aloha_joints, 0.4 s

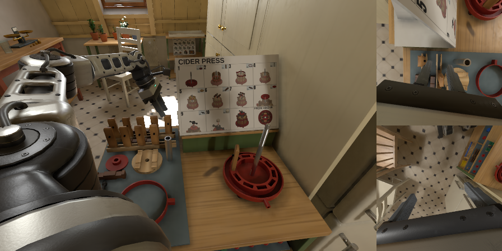R joints -16 133 37 102 -47 94 -146, 369 -283 458, 0 0 -100, 0 100 0, 110. L joints 84 86 -96 58 -61 73 -76, 395 609 187, 29 -28 -92, -68 -73 1, 34. Torso joints 461. Base. Head 52 37. Camera 94 68 568, 50 63 -60, 78 -62 0
[1.463, 1.493, -1.671, 1.020, -1.058, 1.274, -1.328, 0.31, -0.275, 2.322, 0.650, 1.784, -0.812, 1.635, -2.548, 1.00, 0.461, 0.000, 0.000, 0.000, 0.900, 0.640]

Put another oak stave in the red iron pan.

[1.276, 1.356, -1.675, 0.645, -0.658, 1.187, -1.522, 0.31, -0.275, 2.322, 0.650, 1.784, -0.812, 1.635, -2.548, 1.00, 0.461, 0.000, 0.000, 0.000, 0.900, 0.640]
